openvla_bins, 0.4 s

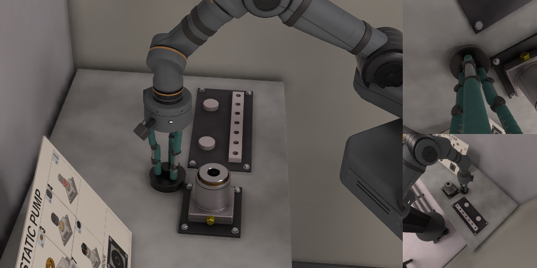R -76 77 1509, -3 79 62, 99 -6 13, 29. Camera 1880, 3 -79 -62

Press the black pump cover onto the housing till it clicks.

128 126 126 128 128 128 36
